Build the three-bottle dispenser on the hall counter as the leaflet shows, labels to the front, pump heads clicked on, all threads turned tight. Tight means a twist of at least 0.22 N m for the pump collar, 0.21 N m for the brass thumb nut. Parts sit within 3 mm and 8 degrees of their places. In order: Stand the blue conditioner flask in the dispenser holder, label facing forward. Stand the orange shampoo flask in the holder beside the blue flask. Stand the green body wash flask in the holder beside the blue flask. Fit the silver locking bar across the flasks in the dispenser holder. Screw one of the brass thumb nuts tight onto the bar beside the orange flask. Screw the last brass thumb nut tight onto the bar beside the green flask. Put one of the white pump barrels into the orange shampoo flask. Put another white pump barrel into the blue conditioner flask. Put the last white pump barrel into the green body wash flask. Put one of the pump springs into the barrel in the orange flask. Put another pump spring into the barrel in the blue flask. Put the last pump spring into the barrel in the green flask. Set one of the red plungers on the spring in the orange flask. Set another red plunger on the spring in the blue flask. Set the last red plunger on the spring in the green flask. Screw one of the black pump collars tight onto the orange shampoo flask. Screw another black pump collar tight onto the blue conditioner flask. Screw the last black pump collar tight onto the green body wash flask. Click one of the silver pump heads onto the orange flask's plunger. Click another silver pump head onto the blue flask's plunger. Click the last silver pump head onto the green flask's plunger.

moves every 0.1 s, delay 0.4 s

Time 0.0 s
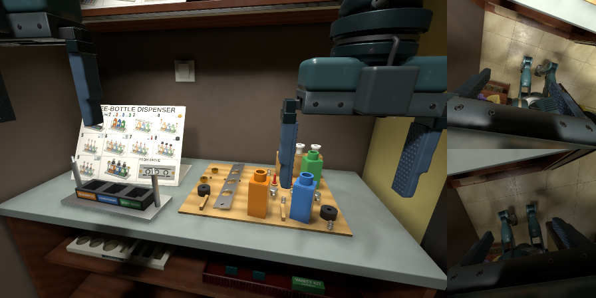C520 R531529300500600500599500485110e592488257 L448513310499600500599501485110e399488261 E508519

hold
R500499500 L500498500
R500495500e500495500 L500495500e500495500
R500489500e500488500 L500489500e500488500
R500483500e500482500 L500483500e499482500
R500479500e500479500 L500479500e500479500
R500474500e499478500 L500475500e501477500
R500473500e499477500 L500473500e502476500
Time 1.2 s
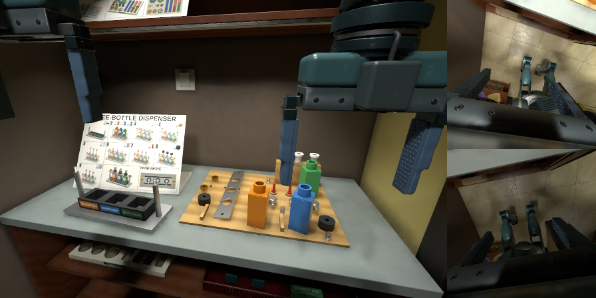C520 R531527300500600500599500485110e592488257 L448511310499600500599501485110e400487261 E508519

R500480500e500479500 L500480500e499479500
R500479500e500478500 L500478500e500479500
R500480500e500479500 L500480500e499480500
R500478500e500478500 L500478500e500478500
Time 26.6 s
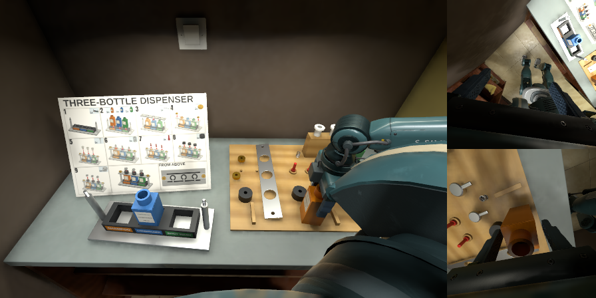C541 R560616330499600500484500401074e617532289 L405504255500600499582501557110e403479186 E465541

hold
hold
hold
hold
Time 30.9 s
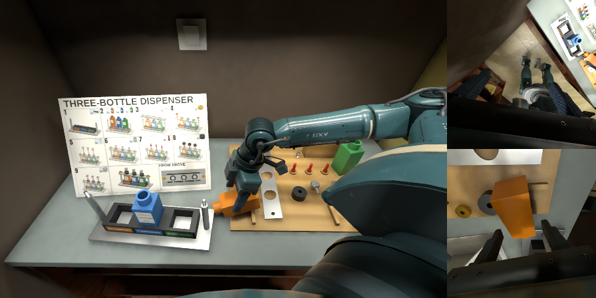C541 R505623337475597496517501401072e591550327 L405504255500600499582501557110e403479185 E465541

hold
R500500500500500500474
hold
hold
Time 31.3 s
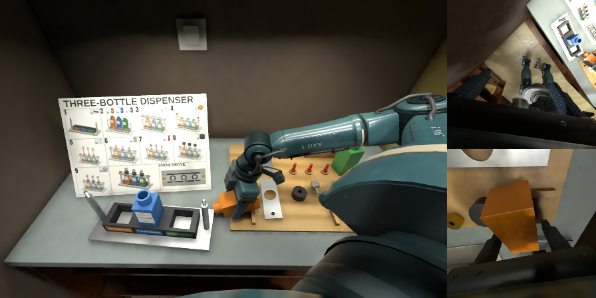C541 R505629337475597496517501401072e589552327 L405504255500600499582501557110e403479185 E465541

hold
hold
hold
hold
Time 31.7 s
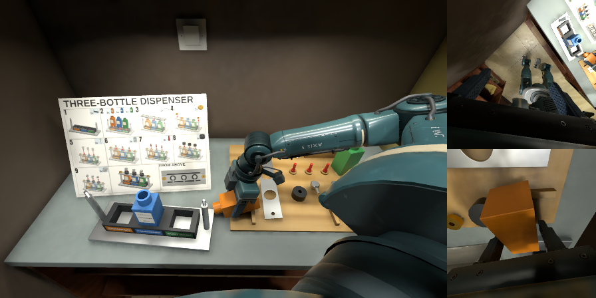C541 R505630337475597496517501401053e589552327 L405504255500600499582501557110e403479185 E465541

hold
R500486500
R502472500500502500500
R513466501500513501500
R527472502499526501500
R536483503500535502500
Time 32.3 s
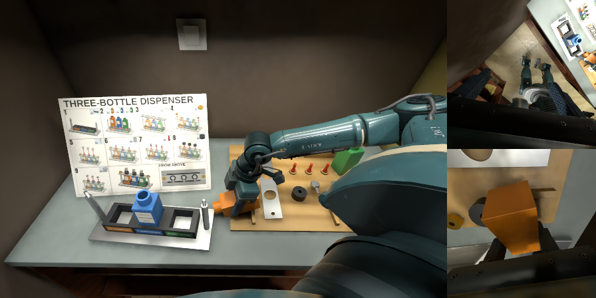C541 R505630337475597496517501401050e589552327 L405504255500600499582501557110e403479186 E465541

R540493503500539503500
R541499503501539503500
R542500504501540502500
R541501503501540502500e520485469
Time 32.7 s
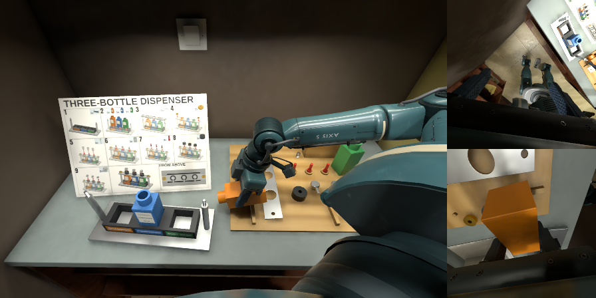C541 R512617337473596502492500400050e600544319 L405504255500600499582501557110e403479186 E465541

R542501503501540502500
R542500503502539502500
R543500501502539501500
R542500500502540501500
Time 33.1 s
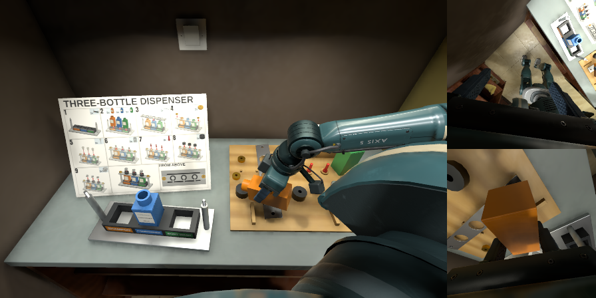C541 R527616339475595516446500416050e608538308 L405504255500600499582501557110e403479186 E465541

R542501498502540500500
R541501495503540500500
R540501492503540500500e506498480
R539501488502540500500e505501481
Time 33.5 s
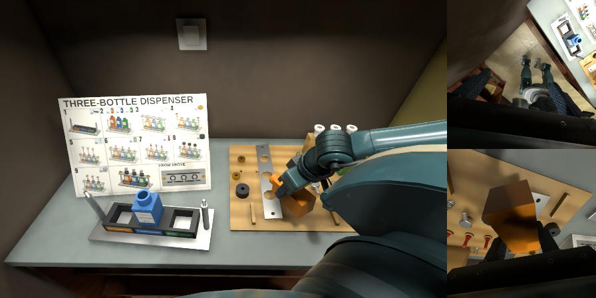C541 R547617340487594531407499465050e615531293 L405504255500600499582501557110e403479186 E465541

R538502485502540499500
R536502481502539498500
R534502477502540498500
R532503473502540499500
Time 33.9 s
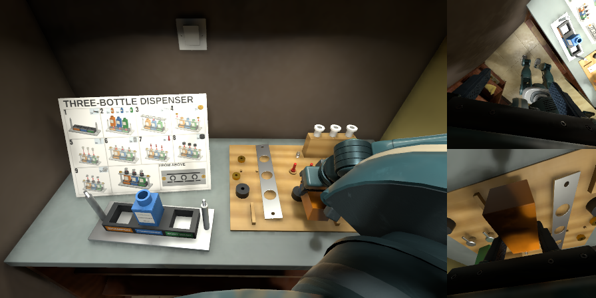C541 R564617337507593536402499521050e618529285 L405504255500600499582501557110e403479186 E465541

R530504469502539498500
R530505466501540498500e503503484
R529507466501539498500
R526512468500537498500
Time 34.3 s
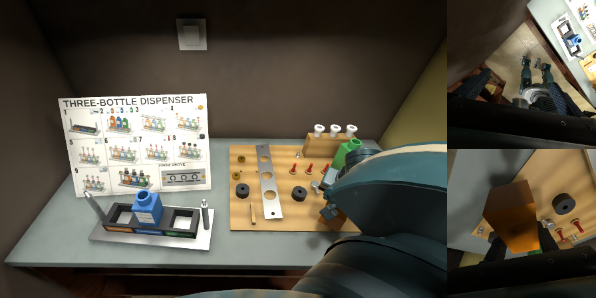C541 R579618329528592528429500571050e619529279 L405504255500600499582501557110e403479185 E465541

R522516472500532498500
R515519482500521498500
R507519491500509499500
R501512498500502500500
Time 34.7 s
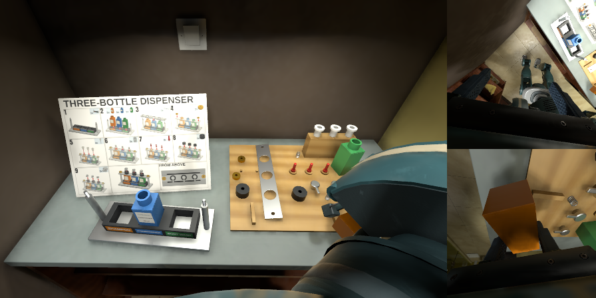C541 R591621315541590510478499597050e620530274 L405504255500600499582501557110e403479186 E465541

hold
hold
hold
hold
